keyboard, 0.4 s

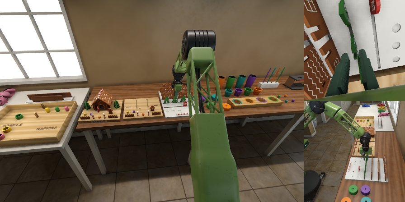R 206 688 992, 0 100 0, 11 0 -99, 21. Base. Camera 757, 0 60 80, 100 0 0

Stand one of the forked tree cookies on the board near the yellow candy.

> f34 s1
